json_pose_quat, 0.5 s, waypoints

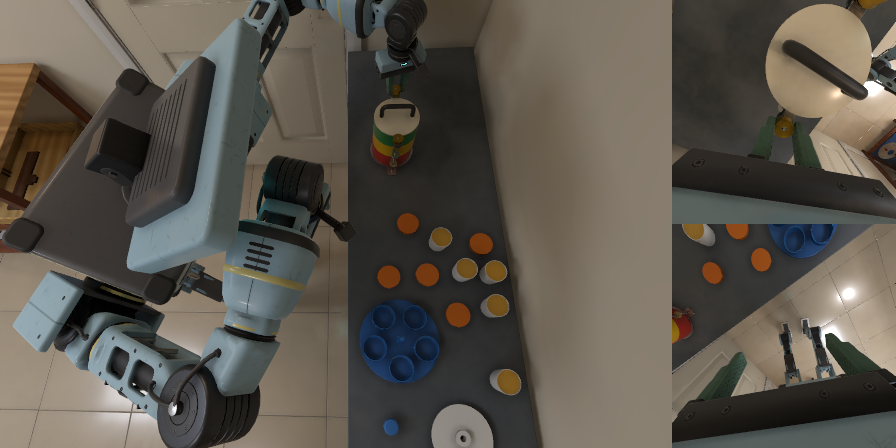R 361 57 294, 0 0 -100, 0 -100 0, 110. L 385 542 180, 0 0 -100, -80 -60 0, 24. Base. Camera 523 -122 943, -18 30 -94, 93 37 -6
{"right": {"position": [0.361, 0.057, 0.294], "rotation": [0.000, -1.000, 0.000, 0.000], "gripper": 0.110}, "left": {"position": [0.385, 0.542, 0.180], "rotation": [0.001, -0.895, 0.446, 0.002], "gripper": 0.024}, "base": [0.000, 0.000, 0.000]}

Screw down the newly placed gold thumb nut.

{"left": {"position": [0.386, 0.540, 0.180], "rotation": [0.001, -0.542, 0.840, 0.001], "gripper": 0.000}}
